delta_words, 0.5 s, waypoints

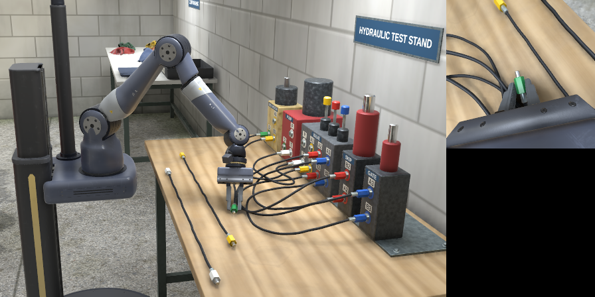R 48 678 1526, -2 87 -49, -100 0 5, 22. Base. Camera 694, 1 30 95, 100 -2 0

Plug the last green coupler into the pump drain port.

R left 9 up 7 tipaway 0 close 22 B500500500
